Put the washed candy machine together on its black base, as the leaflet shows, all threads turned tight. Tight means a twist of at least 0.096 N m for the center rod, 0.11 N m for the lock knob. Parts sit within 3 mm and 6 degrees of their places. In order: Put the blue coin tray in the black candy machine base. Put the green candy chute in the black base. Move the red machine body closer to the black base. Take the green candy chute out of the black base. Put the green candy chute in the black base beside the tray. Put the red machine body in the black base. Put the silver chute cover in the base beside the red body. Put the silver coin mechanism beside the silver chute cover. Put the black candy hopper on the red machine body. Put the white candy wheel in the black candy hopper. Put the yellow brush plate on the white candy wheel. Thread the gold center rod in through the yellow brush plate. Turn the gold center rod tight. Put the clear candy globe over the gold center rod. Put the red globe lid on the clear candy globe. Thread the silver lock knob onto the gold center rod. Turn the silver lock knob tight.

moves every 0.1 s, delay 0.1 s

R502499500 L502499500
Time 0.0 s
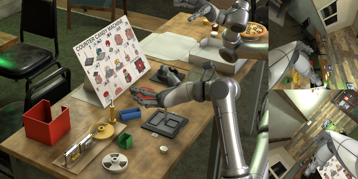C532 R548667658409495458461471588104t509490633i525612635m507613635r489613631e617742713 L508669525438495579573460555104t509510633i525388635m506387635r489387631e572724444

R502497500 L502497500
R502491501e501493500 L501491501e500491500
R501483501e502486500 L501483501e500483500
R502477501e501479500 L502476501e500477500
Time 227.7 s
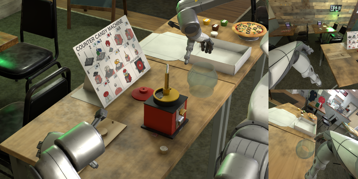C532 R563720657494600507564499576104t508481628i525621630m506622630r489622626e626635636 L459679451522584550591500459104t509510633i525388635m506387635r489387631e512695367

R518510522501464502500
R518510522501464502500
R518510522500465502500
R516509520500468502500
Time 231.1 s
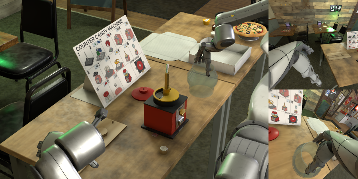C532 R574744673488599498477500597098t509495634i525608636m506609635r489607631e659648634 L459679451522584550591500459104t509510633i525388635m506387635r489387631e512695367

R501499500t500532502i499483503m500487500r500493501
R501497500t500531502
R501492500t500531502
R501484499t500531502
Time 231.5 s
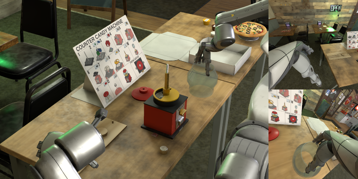C532 R574743673488599497477500597096t510495635i525607636m506609635r489605631e659648634 L459679451522584550591500459104t509510633i525388635m506387635r489387631e512695367

R501476499t500532502
R501469499t499532502
R501471499t499532502
R501478500t499531502
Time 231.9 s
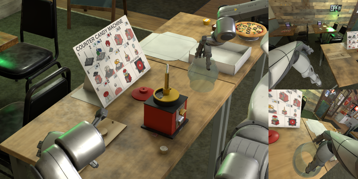C532 R575734673488599498477499597096t510495635i525607636m506609635r489605631e664648631 L459679451522584550591500459104t509510633i525388635m506387635r489387631e512695367

R501487500t499531502
Rt499531502
Rt499531502
Rt499531502
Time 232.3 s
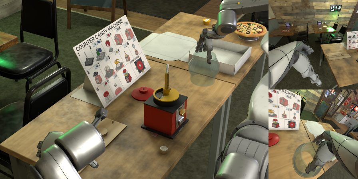C532 R575728673488599498477500597096t509495635i525607636m506609635r489605631e666648630 L459679451522584550591500459104t509510633i525388635m506387635r489387631e512695367

Rt499531502
R500495499t499531502
R499489499t499531502
R498478498t499531502
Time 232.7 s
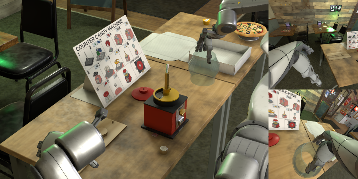C532 R574727673488599498477500597096t509495635i525607636m506609635r489605631e667648630 L459679451522584550591500459104t509510633i525388635m506387635r489387631e512695367

R498466497t499531502
R496455495t498531502r501494501
R494448494t498531502i498485502
R491446493t498531502
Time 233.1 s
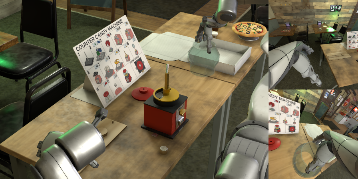C532 R573712672488599498477499597096t509495635i525607636m506609635r489605631e669647629 L459679451522584550591500459104t509510633i525388635m506387635r489387631e512695367

R488447491t498531502
R484449488t498531502r500495501
R482451486t498531502
R479453483t498531502
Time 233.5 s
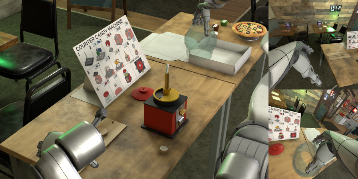C532 R567690668488599498477499597096t509495635i525607636m506609635r489605632e666644629 L459679451522584550591500459104t509510633i525388635m506387635r489387631e512695367

R476455480t498531502r501495500
R474459478t498531502e471478503
R471463474t498531502
R470467469500500501500t498531502
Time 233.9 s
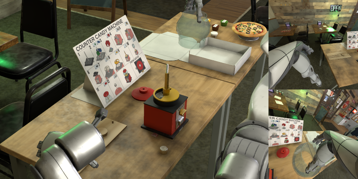C532 R556672659488599498477499597096t509495635i525607636m506609635r489605631e656637631 L459679451522584550591500459104t509510633i525388635m506387635r489387631e512695367

R470474464t498531502r501494501
R471481461t497531502
R472488458t497531502e466479496
R473493455t497531502r501495501e466479495
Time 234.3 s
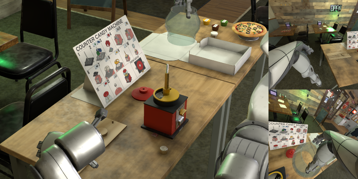C532 R541662641487599498478499597096t509495635i525607636m506609635r489605631e639626630 L459679451522584550591500459104t509510633i525388635m506387635r489387631e512695367

R476497453t497531502e467482494
R479501453t497531502e468484493
R482505454499500500500t497531502e468486493
R485510458t497531502e470489494
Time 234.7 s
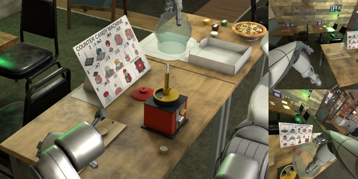C532 R532662623487599498478499597096t509495635i525607636m506609635r489605632e629620628 L459679451522584550591500459104t509510633i525388635m506387635r489387631e512695367

R489518466t497531502e474493495
R493525477t497531502r501496500
R497531487t497531502
R500536495t497531502m501487501
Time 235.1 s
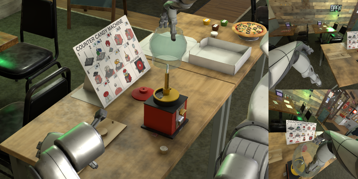C532 R527671610487599498478500598096t509495635i525607636m506609635r489605632e618617625 L459679451522584550591500459104t509510633i525388635m506387635r489387631e512695367

R501537499t497531502r500495501
R501537500t497531502
R502537500t496531502m500487500e490509505
R502536500t496531502e490508504
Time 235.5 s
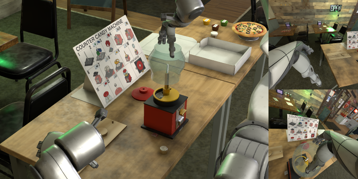C532 R527690609487599497478500597096t509495634i525607636m507608636r489605632e613622628 L459679451522584550591500459104t509510633i525388635m506387635r489387631e512695367

R502532500t496531502
R502525500t496531502r501496500
R502516501t496531502
R502508501t496531502
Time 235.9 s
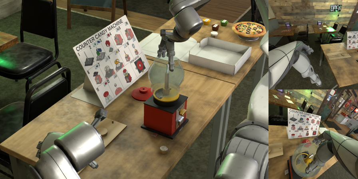C532 R527701609487599497478500597096t509495634i525606636m507608636r489605632e610625630 L459679451522584550591500459104t509510633i525388635m506387635r489387631e512695367

Rt496531502r501495501
Rt496531502
R501499500t496531502
Rt496531502r500496500
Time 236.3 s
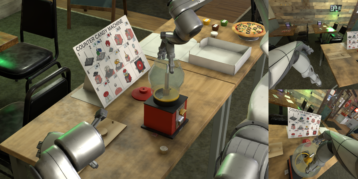C532 R527702609487599497478500597096t509495634i525606636m507608636r489605632e609626630 L459679451522584550591500459104t509510633i525388635m506387635r489387631e512695367

Rt496531502
R502499500t496531502
R503500500501500499500t496531502r501495501
R503500500501500498500t496531502
